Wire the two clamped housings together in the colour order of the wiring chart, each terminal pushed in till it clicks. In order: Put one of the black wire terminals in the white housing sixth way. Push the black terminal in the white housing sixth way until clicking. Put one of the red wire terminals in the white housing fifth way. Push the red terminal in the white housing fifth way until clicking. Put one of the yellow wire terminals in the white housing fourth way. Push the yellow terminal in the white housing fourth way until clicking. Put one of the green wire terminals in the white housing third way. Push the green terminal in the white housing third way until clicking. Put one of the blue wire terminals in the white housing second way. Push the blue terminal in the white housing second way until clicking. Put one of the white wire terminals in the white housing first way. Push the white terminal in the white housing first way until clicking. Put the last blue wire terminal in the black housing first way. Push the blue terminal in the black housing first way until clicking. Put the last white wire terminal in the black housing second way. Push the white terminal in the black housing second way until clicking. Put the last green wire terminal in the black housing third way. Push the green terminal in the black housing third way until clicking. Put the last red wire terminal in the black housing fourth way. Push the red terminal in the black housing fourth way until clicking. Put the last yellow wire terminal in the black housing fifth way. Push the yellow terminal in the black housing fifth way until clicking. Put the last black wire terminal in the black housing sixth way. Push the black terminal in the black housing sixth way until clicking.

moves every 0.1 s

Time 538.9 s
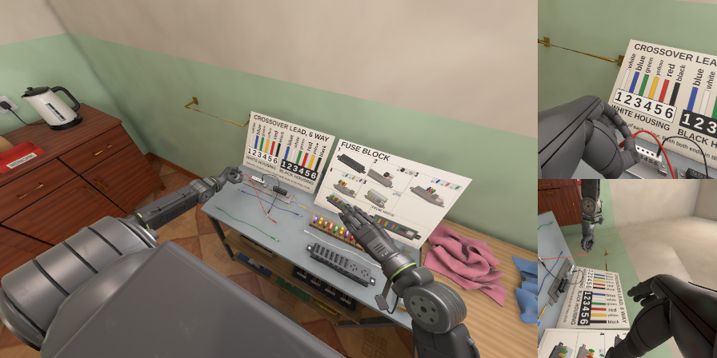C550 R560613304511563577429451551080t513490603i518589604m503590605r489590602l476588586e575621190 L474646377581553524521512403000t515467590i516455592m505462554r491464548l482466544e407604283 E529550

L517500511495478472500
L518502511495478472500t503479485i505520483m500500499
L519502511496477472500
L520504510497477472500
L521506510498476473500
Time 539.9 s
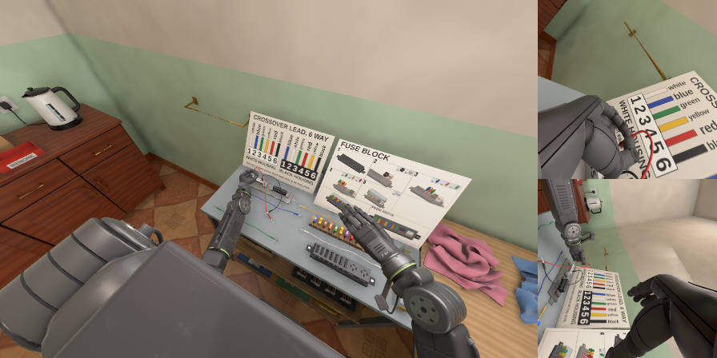C550 R560613304511563577429450551080t513490603i518589604m503590605r489590602l476588586e575621190 L487651388569497573570476433000t515466590i516455592m505463553r491464547l481465543e461627271 E529550

L511515503505488497500e521496514
L507511502504491498500
hold
hold
hold
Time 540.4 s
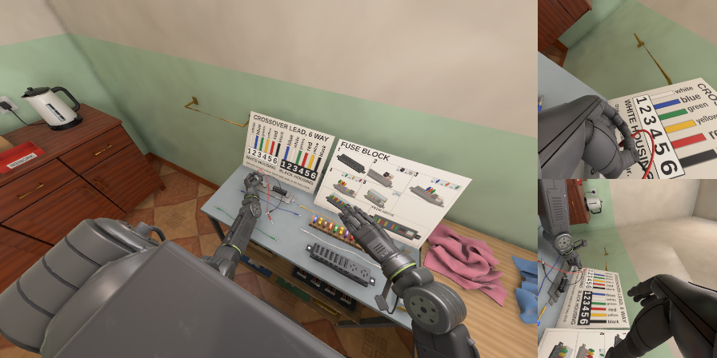C550 R560613304511563577429450551080t513490603i518589604m503590605r489590602l476588586e575621190 L490655389559491580577477440000t515466590i516455592m505463553r491464547l481465543e466626275 E529550

hold
hold
hold
hold
L498500500
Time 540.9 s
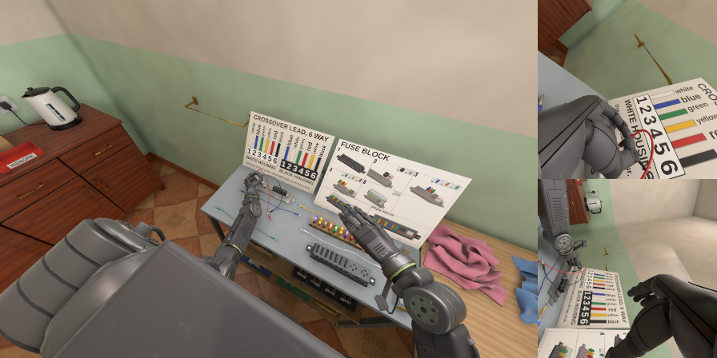C550 R560613304511563577429450551080t513490603i518589604m503590605r489590602l476588586e575621190 L490655389559491580577477440000t515466590i516455592m505463553r491464547l481465543e466626275 E529550

hold
hold
hold
L500499499
hold
hold
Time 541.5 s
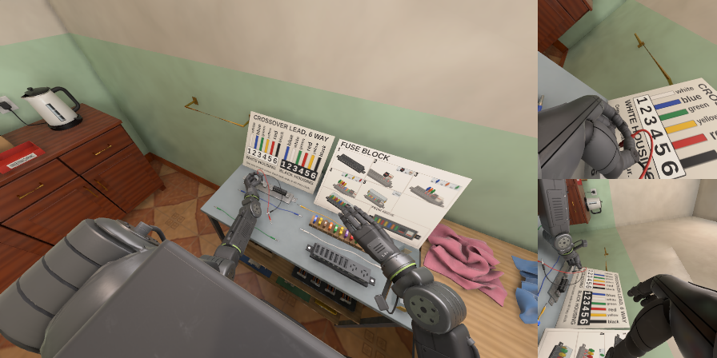C550 R560613304511563577429450551080t513490603i518589604m503590605r489590602l476588586e575621190 L489655389559491580577477440000t515466590i516455592m505463553r491464547l481465543e466626275 E529550

L501502500
L503505501
L503507501
L502506500
L501505499
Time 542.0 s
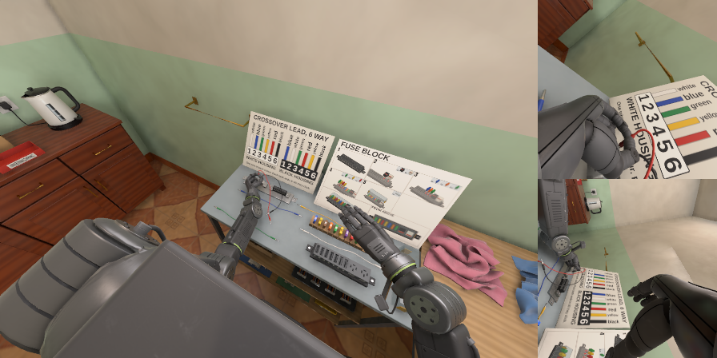C550 R560613304511563577429450551080t513490603i518589604m503590605r489590602l476588586e575621190 L490658390559491580577477440000t515466590i516455592m505463553r491464547l481465543e466626277 E529550

L500504499
L500504499t503478483
L500504499
hold
hold
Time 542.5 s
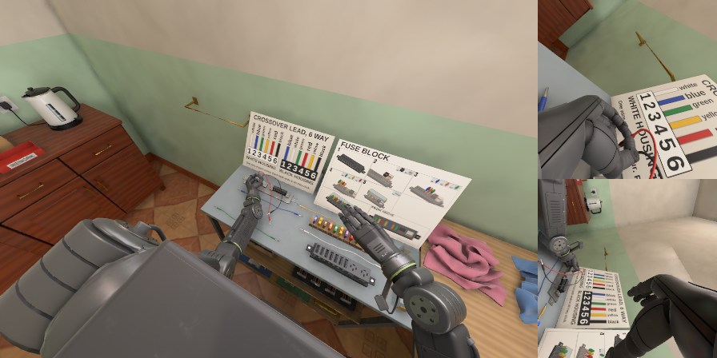C550 R560613304511563577429450551080t513490603i518589604m503590605r489590602l476588586e575621190 L491659390559491580577477440000t515466590i516455592m505463553r491464547l481465543e466625278 E529550

hold
hold
hold
hold
hold
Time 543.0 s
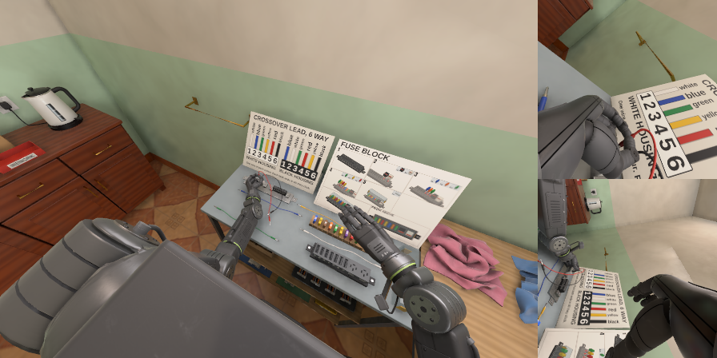C550 R560613304511563577429450551080t513490603i518589604m503590605r489590602l476588586e575621191 L491659390559491580577477440000t516466590i516455592m505463553r491464547l481465543e466625278 E529550

L499502499500501501500
L499502499499503503500t502482487i504519485
L499502499499508506500t502484489i504517487
L499501498499513510500t501486490i503515489
L499500498499518514500t501487491i503514490
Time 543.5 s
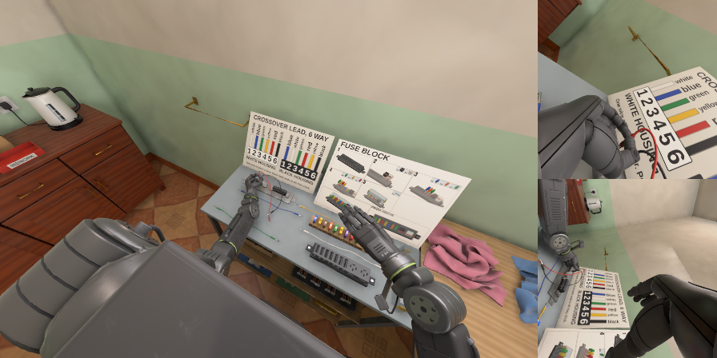C550 R560613304511563577429450551080t513490603i518589604m503590605r489590602l476588586e575621191 L491659390566496575573482434000t516466590i516455592m505463553r491464547l481465543e462626279 E529550

L498500497498522517500t501488492i503513491
L498499497498525520500t501488493i503513492
L498499497497527521500t500489493i502512492
L498499496497527522500
L498500496497525520500t500489493
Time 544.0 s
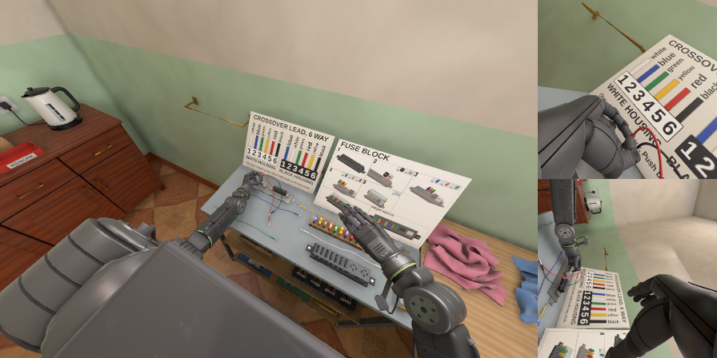C550 R560613304511563577429450551080t513490603i518589604m503590605r489590602l476588586e575621190 L492659388585518549550497413000t516467591i517455592m505463553r491464547l481465543e443623283 E529550

L497501497498518515500i502512492
L497503498
L498503498t500489493
L500504497
L500504497i502511493
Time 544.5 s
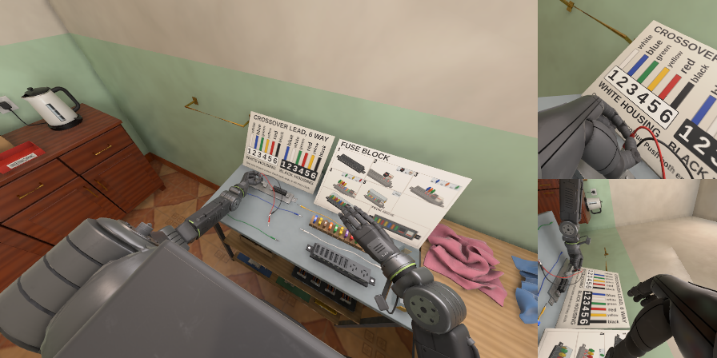C550 R560613304511563577429450551080t513490603i518589604m503590605r489590602l476588586e575621190 L492660388588527538539500408000t516468591i516455592m505463553r491464547l481465543e433618289 E529550

L499504498
hold
hold
hold
hold
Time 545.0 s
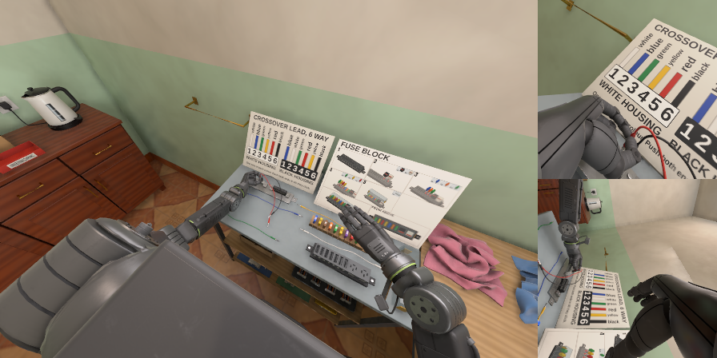C550 R560613304511563577429450551080t513490603i518589604m503590605r489590602l476588586e575621190 L492661388588528538539500408000t517468591i517455593m505463553r491464547l481465543e433618290 E529550

hold
hold
hold
hold
hold
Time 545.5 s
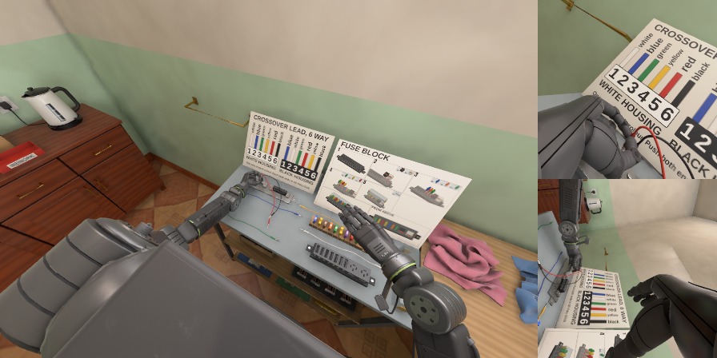C550 R560613304511563577429450551080t513490603i518589604m503590605r489590602l476588586e575621190 L492661388588528538539500408000t517468591i517455593m505463553r491464547l481465543e433618290 E529550

hold
Lt499490494i501510494
Lt498492496i500508496
L500500498t498494497i500506497
Lt499495497i501505497
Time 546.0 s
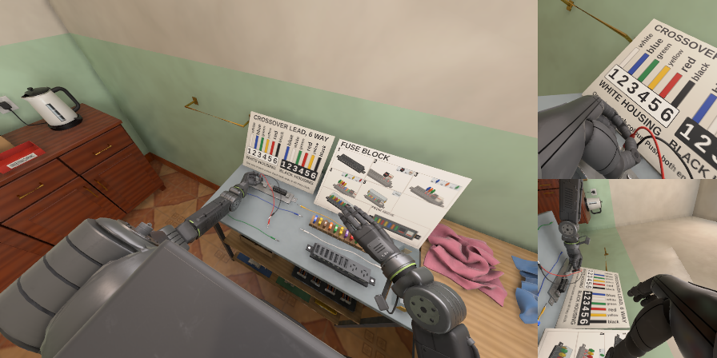C550 R560613304511563577429450551080t513490603i518589604m503590605r489590602l476588586e575621190 L492660388588528538539500408000t516468591i515455593m505463553r491464547l481465543e433618290 E529550

Lt499496497m500500501r500501501
Lt499496498i501504498m500500502r500501502l501501502
Lt499497498m500501503r500501503
L499500499i501503498m500501503r500501503l501501503
L499499499m500500503r500501503
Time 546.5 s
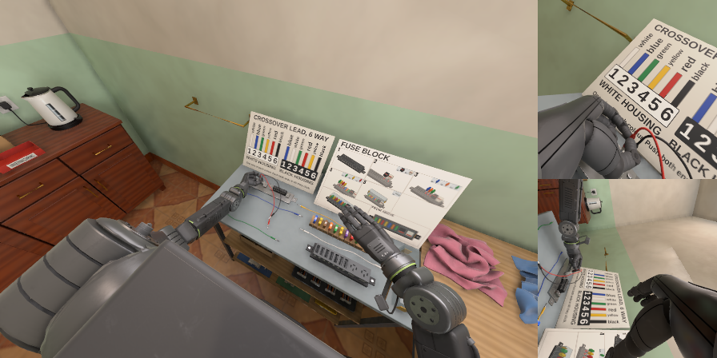C550 R560613304511563577429450551080t513490603i518589604m503590605r489590602l476588586e575621190 L492661388588528538539500408000t515469591i516455593m505464556r492465550l482466546e434618289 E529550

L500497499t499497499m500500503l500501502
L500494499i500502499r500500502
L501491499m500500502r500500502l500500501
L501489500
L502488500l501500501
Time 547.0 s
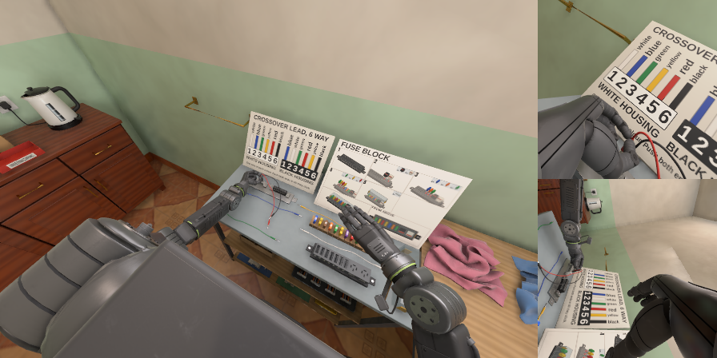C550 R560613304511563577429451551080t513490603i518589604m503590605r489590602l476588586e575621190 L492658387588528538539500408000t514468591i516455593m505463559r492466553l482467547e433618288 E529550

L502491500t501497499m500500501
L502494499
Lt501499499r500500501
hold
hold
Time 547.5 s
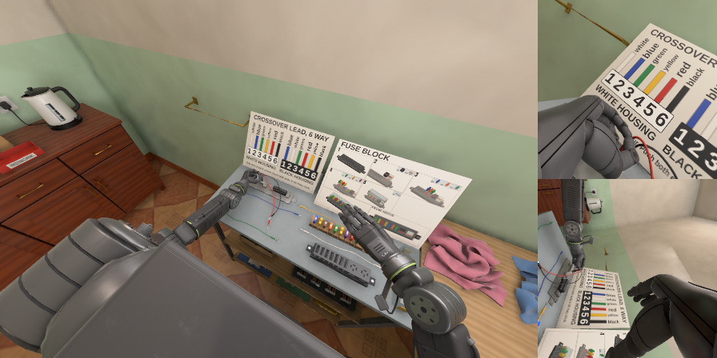C550 R560613304511563577429451551080t513490603i518589604m503590605r489590602l476588586e575621190 L492657388588528538539500408000t515467590i516456592m506463560r492466554l482467548e433618288 E529550

hold
hold
L501499499
hold
hold
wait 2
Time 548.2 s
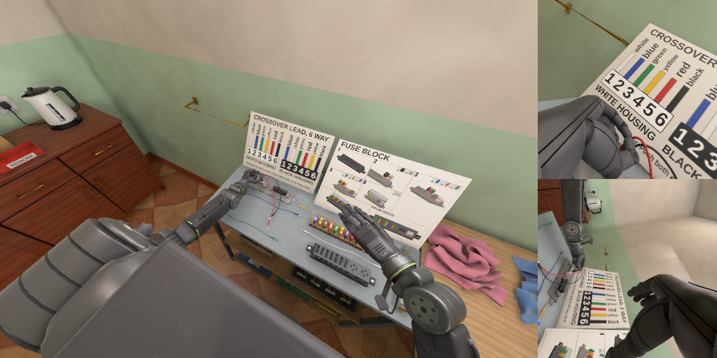C550 R560613304511563577429451551080t513490603i518589604m503590605r489590602l476588586e575621190 L492657388588528538539500408000t515467590i516456592m506463560r492466554l482467548e433618288 E529550

hold
hold
Lt500498500i500502499m500500501
Lt501494498i501506497m499500500r500500499
Lt501490495i502510494m500500498r500500498l500500498
Lt502488493i503512492
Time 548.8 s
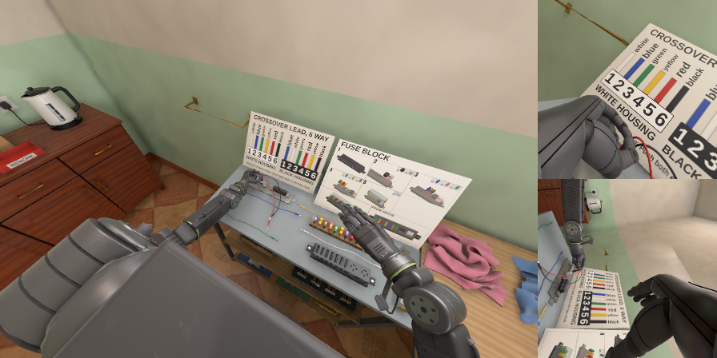C550 R560613304511563577429451551080t513490603i518589604m503590605r489590602l476588586e575621190 L492657388588528538539500408000t515466590i516456592m505463559r492466553l482467547e433618288 E529550

L500501499t502488492i503512491m500500497r500500498
L500503498m500500497r500500498l500500498
L499505498r500500498
L499507498m500500497r500500498l500499498
L499509498r500500498
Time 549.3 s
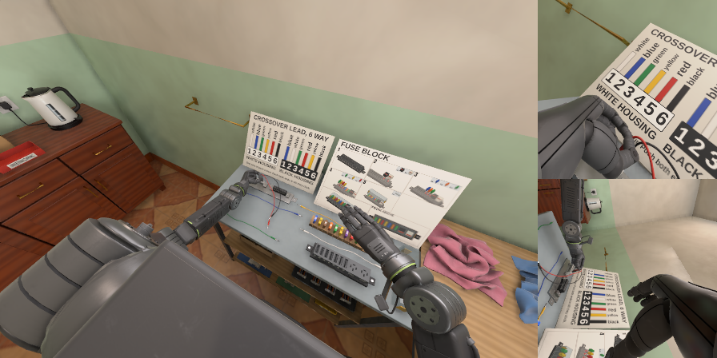C550 R560613304511563577429450551080t513490603i518589604m503590605r489590602l476588586e575621191 L492658388588527538539500408000t515466590i516457592m505463555r492466550l482466545e433618289 E529550

L499510498m500500498r500500498l500499498
L499510499m500499498r500499498
L499511499l500499499
hold
Lr499499499
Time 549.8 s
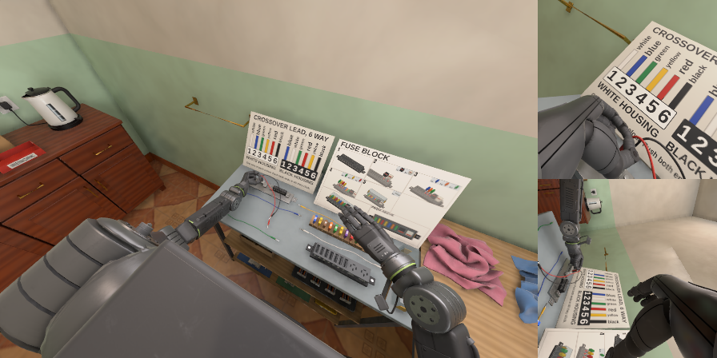C550 R560613304511563577429450551080t513490603i518589604m503590605r489590602l476588586e575621191 L492659388588527538539500408000t515466590i516457591m505462553r492465547l482465543e433618290 E529550

hold
hold
hold
hold
hold
L500503499
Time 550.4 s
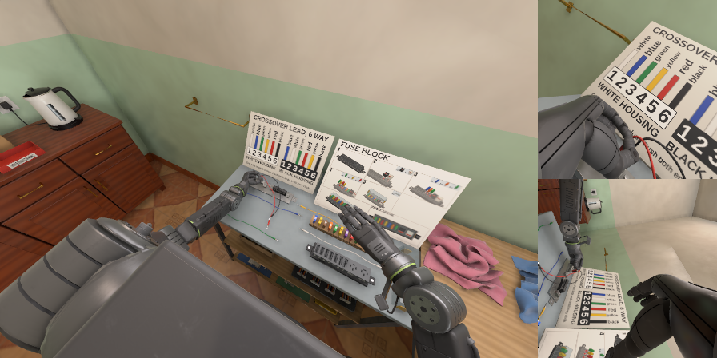C550 R560613304511563577429450551080t513490603i518589604m503590605r489590602l476588586e575621191 L492659388588527538539500408000t515466590i516457591m505462553r491464547l482465543e434618290 E529550

L500500499
L500498499
L500497499
L500496499
L500495499
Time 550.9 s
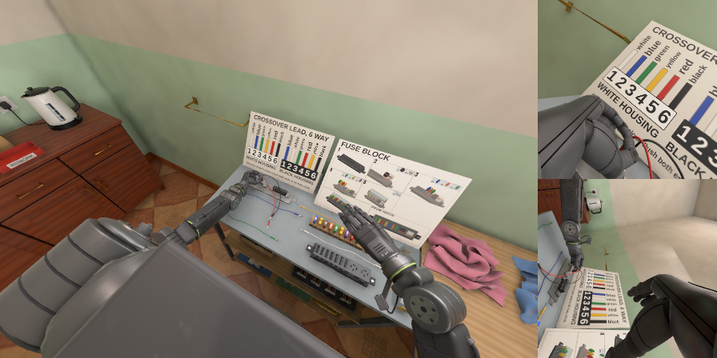C550 R560613304511563577429451551080t513490603i518589604m503590605r489590602l476588586e575621190 L492658387588528538539500408000t515466590i516457591m505462553r491464547l482465543e433618288 E529550

hold
hold
hold
Li503512492
Lt501492495i502507495m500500502r500500501l500500501
Lt500501498i500498498m500500504r500501503l501502503
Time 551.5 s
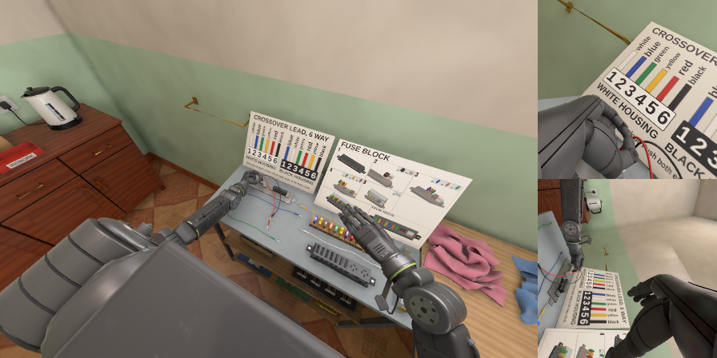C550 R560613304511563577429451551080t513490603i518589604m503590605r489590602l476588586e575621190 L492658387588528538539500408000t515466590i516456592m505462554r491464548l481465543e433618288 E529550

L500498498t500507500i499492500m500502507r500502507l500501504
Lt500508500i499491500m500501507r500501504l500501503
hold
Lt500503501m500499503r500500502l500500501
Ll500500501
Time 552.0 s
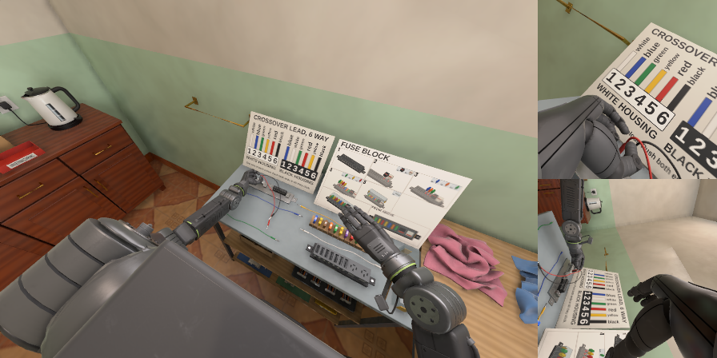C550 R560613304511563577429450551080t513490603i518589604m503590605r489590602l476588586e575621190 L492658387588528538539500408006t515473590i515447591m505463562r491466553l481466547e433618288 E529550

L499499499r500501502
L495498498500502500500i500501500r500500502l501500501
L489495496500504500500l501500501
L481491494500508502500
L475485492499511505500l500500501
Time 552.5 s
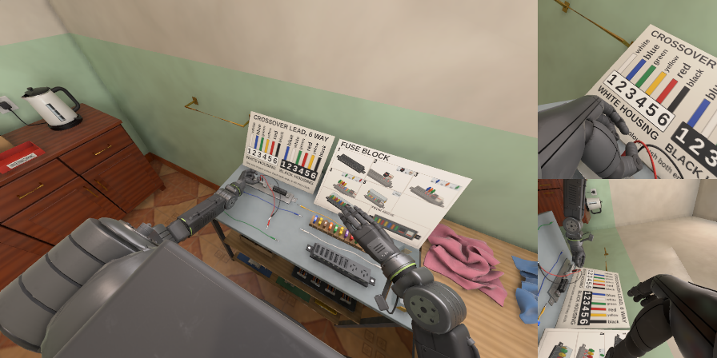C550 R560613304511563577429450551080t513490603i518589604m503590605r489590602l476588586e575621190 L488656386590529533535500406006t515474591i515448592m505463562r491466555l482466549e428615289 E529550

L471476491499516511500
L472468489499520517500
L483466486501521523500
L499468483505519528500
L520474479509517531500
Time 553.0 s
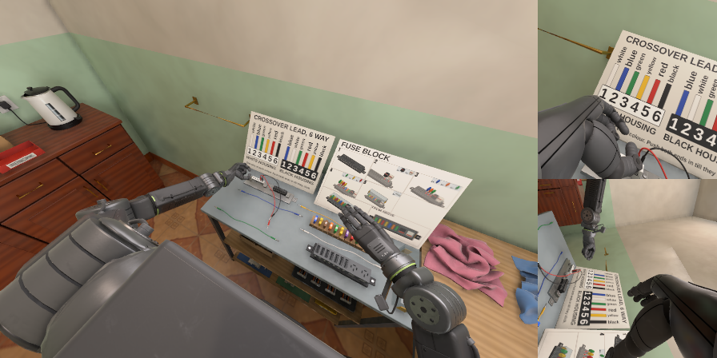C550 R560613304511563577429451551080t513490603i518589604m503590605r489590602l476588586e575621190 L482646381584552512510507401006t515474591i515448592m505463562r491466556l482466549e409596297 E529550

L536478476512516532500
L550483472514515532500
L558487469516514531500
L566491465516513531500e530524507
L571494463516513531500
